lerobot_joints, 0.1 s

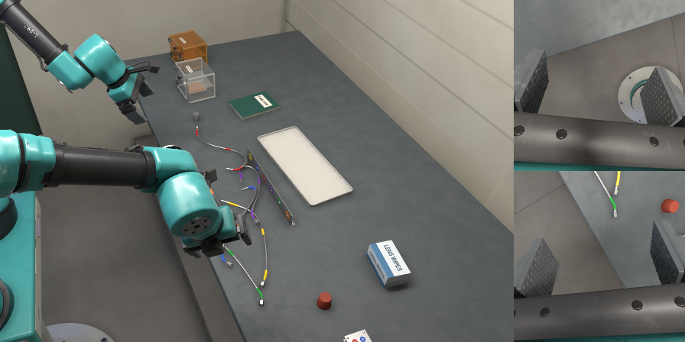R joints -2 13 108 -8 40 103, 573 -319 221, 34 25 -91, 93 -21 30, 94. L joints -14 7 138 -69 26 -134, 499 217 194, 48 0 -88, -36 -91 -20, 94. Camera 429 -876 953, 26 68 -69, 95 -32 4
{"right_j1.pos": -1.6, "right_j2.pos": 12.7, "right_j3.pos": 108.1, "right_j4.pos": -7.9, "right_j5.pos": 39.5, "right_j6.pos": 102.9, "right_grip.pos": 100, "left_j1.pos": -14.2, "left_j2.pos": 6.5, "left_j3.pos": 138.2, "left_j4.pos": -68.8, "left_j5.pos": 26.0, "left_j6.pos": -134.2, "left_grip.pos": 100}

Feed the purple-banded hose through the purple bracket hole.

{"right_j1.pos": -1.7, "right_j2.pos": 12.8, "right_j3.pos": 108.1, "right_j4.pos": -7.6, "right_j5.pos": 39.0, "right_j6.pos": 102.8, "right_grip.pos": 100, "left_j1.pos": -14.2, "left_j2.pos": 6.6, "left_j3.pos": 138.2, "left_j4.pos": -68.8, "left_j5.pos": 26.0, "left_j6.pos": -134.2, "left_grip.pos": 100}
